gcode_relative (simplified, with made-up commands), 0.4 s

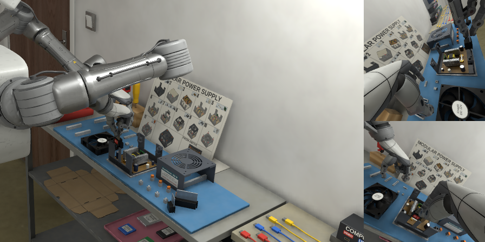R 517 14 152, 13 11 -99, 99 -6 12, 0, tips 18 45 134, 18 57 136, 7 49 67, -11 47 60. L 636 167 110, 0 0 -100, -63 77 0, 46, tips 12 -8 134, 16 -93 135, 7 -47 80, -11 -44 71. Base. Camera -435 -1270 922, 64 65 -41, 74 -67 9

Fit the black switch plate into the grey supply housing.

T1 G91 G1 X-0.7 Y-0.5 Z-4.0 A0.6 B0.1 C0.0 S0.0
T1 M100 (thumb) 0.0 -1.0 0.0
T2 G91 G1 X0.0 Y0.0 Z0.0 A0.0 B0.0 C0.0 S45.5
